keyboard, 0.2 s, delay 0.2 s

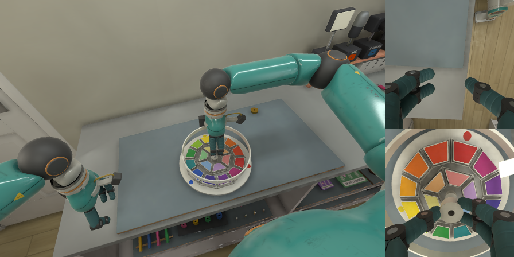R 29 487 367, 0 100 -1, 3 -1 -100, 21, tips 0 -19 145, 12 18 146, -12 20 146. L -271 473 174, -1 100 0, 24 0 -97, 41, tips 0 30 145, 12 -29 146, -12 -29 146. Base. Camera 591, -7 73 68, 100 9 0

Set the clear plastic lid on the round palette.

R> f2 s1 x15 L> x1
